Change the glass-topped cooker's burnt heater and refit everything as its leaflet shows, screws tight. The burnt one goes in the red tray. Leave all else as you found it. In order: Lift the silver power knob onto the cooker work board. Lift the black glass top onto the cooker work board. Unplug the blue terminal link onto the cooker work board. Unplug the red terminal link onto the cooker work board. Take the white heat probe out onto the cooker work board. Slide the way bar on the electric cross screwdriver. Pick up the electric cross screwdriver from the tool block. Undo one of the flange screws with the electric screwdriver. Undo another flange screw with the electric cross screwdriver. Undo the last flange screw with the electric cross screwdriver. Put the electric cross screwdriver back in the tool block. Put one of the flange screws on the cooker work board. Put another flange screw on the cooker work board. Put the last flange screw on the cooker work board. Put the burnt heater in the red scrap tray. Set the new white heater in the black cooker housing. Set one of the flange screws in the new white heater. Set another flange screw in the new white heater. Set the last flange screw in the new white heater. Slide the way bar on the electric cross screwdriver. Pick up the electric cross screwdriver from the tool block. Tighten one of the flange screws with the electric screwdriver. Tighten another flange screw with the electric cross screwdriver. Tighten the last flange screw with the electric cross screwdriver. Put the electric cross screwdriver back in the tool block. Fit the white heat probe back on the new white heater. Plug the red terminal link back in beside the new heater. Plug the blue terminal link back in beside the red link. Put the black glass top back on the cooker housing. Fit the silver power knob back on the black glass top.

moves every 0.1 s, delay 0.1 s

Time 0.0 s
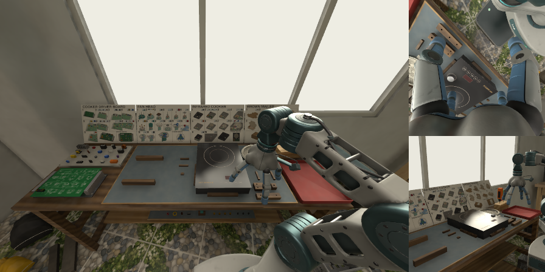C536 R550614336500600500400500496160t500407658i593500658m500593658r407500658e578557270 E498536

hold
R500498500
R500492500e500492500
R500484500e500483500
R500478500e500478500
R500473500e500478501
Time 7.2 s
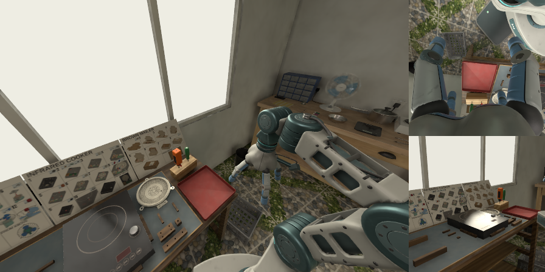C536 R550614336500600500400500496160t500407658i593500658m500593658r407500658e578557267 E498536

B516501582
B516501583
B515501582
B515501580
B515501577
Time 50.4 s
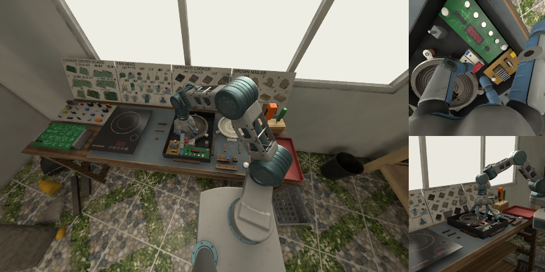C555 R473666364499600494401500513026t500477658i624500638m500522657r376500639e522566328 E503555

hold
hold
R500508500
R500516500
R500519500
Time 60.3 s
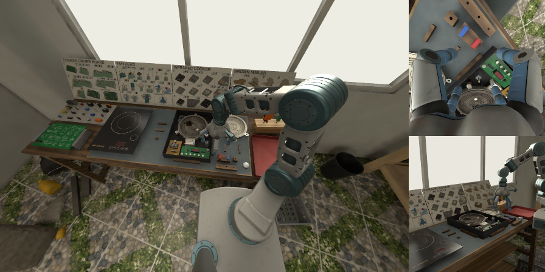C555 R514657350496600497401497513110t500436657i565500657m500566657r435500657e557551306 E503555

R488499515t500512500i488500500m500488500r512500500
R489500515t500512500i488500500m500488500r512500500
R489499515t500512500i488500500m500488500r512500500
R489499515501499499500t500512500i488500500m500488500r512500500
R488499515t500512500i488500500m500488500r512500500
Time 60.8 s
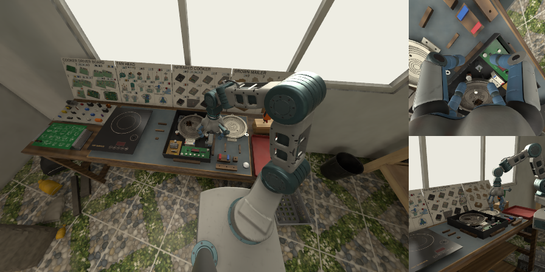C555 R508656358497600497401497513074t500455658i548500658m500548658r452500658e551553313 E503555

R488500515t500512500i488500500m500488500r512500500
R488500515t500512500i488500500m500488500r512500500
R489499515501500500500t500506500i488500500m500488500r512500500
R489499515t500505500i494500500m500494500r506500500
R489499515t500503500i494500500m500494500r506500500
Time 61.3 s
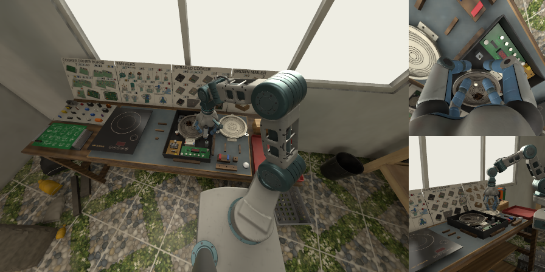C555 R502656366498600498401498512041t500471658i531500658m500531658r469500658e545556319 E503555

R488499515501500499500t500504498i496500498m500496498r504500498
R488499515t500508497i488500496m500488496r512500496
R488500515t500500501i499500500m500499500r501500500
R489500515t500498501
R489499515e492509510
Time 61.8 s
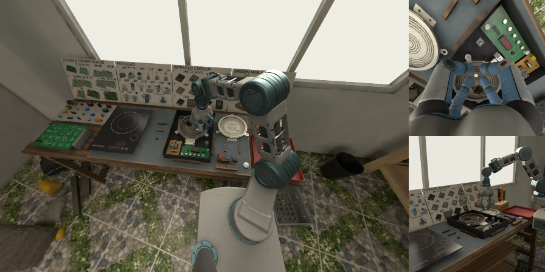C555 R496656375499600499401499512028t500476657i523500656m500523656r477500656e539559325 E503555

R489500515501500500500
R489503515501500499500
R489507514
R490510512
R494513509
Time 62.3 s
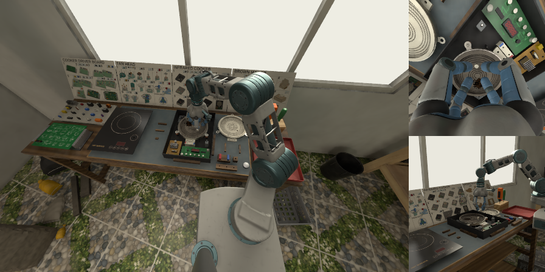C555 R490658382500600499401500512033t500474657i526500657m500526657r474500657e533564330 E503555

R496516506
R497517504501500500500
R498516502
R499509501
R500503500
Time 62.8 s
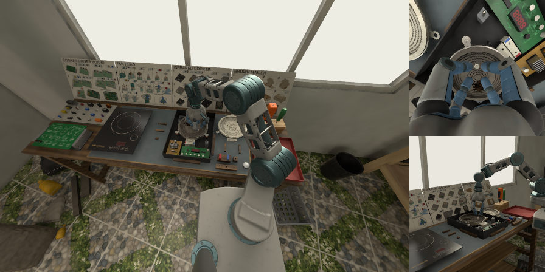C555 R488666385500600500401500512033t500474657i526500657m500526657r474500657e529568335 E503555

hold
hold
R500509500t500501500i497500499m500497499r503500499
R500518499t500506498i490500496m500490496r510500496
R501521499t500502499i496500498m500496498r504500498
R501518499t500506497i490500496m500490496r510500496
